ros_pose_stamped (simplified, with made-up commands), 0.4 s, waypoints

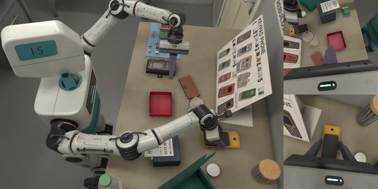R 747 -171 32, 49 -1 -87, -1 -100 0, 74. L 518 80 163, -6 -52 -85, -99 11 0, 0. Base. Camera 418 -576 1053, -4 53 -85, 100 2 -3
right_pose: {position: {x: 0.7467, y: -0.1714, z: 0.0321}, orientation: {x: 0.967, y: -0.004, z: 0.255, w: 0.003}}
right_gripper: {position: 0.0738}
left_pose: {position: {x: 0.5182, y: 0.0800, z: 0.1628}, orientation: {x: 0.642, y: -0.716, z: 0.183, w: 0.203}}
left_gripper: {position: 0.0000}
base: {forward: 0.0000, left: 0.0000, turn_left: 0.000}

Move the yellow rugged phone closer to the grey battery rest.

right_pose: {position: {x: 0.7467, y: -0.1714, z: 0.0209}, orientation: {x: 0.966, y: -0.003, z: 0.257, w: 0.004}}
left_pose: {position: {x: 0.5183, y: 0.0795, z: 0.1625}, orientation: {x: 0.642, y: -0.716, z: 0.182, w: 0.203}}
base: {forward: -0.0001, left: 0.0000, turn_left: 0.000}
